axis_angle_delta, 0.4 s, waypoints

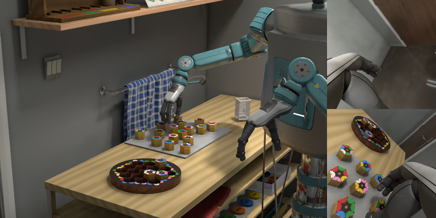R 244 -561 92, 2 -1 -100, 90 43 1, 45, tips 15 17 124, 21 77 125, 4 77 125. L 412 216 259, 0 0 -100, -100 0 0, 96, tips 15 12 123, 21 -106 124, 4 -106 125. Base. Camera 1230 1255 767, -44 -85 -29, -89 46 0

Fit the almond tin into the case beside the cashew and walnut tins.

right position: -3.4 -5.1 -2.2; rotation: 0.45 0.89 -0.01 1.2; thumb: 0.0 0.0 0.0; index: 0.0 0.0 0.0; middle: 0.0 0.0 0.0
left position: 0.0 0.0 0.0; rotation: 0.83 0.54 0.13 0.1
base: 0.0 0.0 0.0
